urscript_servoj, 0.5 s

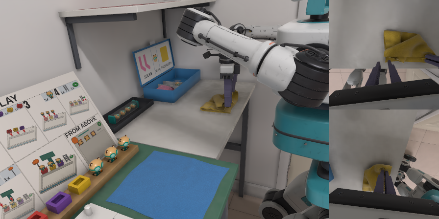R joints 80 68 -76 111 -79 88 -57, 405 -272 56, -4 26 -97, -99 -16 0, 4. L joints 109 -9 -105 85 -67 75 -75, 358 -118 55, -3 0 -100, 29 -96 -1, 27. Torso joints 267. Base. Camera -12 794 459, 56 -73 -40, -81 -58 -8
servoj([1.4020, 1.1938, -1.3215, 1.9391, -1.3786, 1.5341, -0.9865]) # right
rq_move(247) # right
servoj([1.9026, -0.1588, -1.8327, 1.4763, -1.1741, 1.3055, -1.3097]) # left
rq_move(201) # left
set_torso([0.267])
set_base([0.000, 0.000, 0.0000])

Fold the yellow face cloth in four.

servoj([1.3426, 1.2533, -1.2949, 1.8539, -1.2395, 1.4695, -1.1467]) # right
rq_move(255) # right
servoj([1.8761, -0.2358, -1.8312, 1.3874, -1.1743, 1.3074, -1.3011]) # left
